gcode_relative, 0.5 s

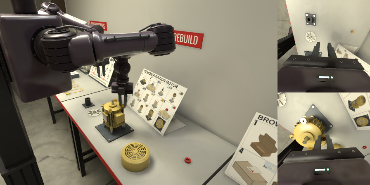R 396 -83 179, 1 1 -100, 69 -73 0, 16. L 475 243 240, 0 0 -100, 100 -10 0, 26. Base. Camera -110 -711 635, 64 64 -43, 71 -70 2

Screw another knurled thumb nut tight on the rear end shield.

T1 G91 G1 X-0.3 Y0.4 Z-0.1 A0.2 B-0.1 C-26.1 S25.7
T2 G91 G1 X-0.1 Y-0.3 Z0.1
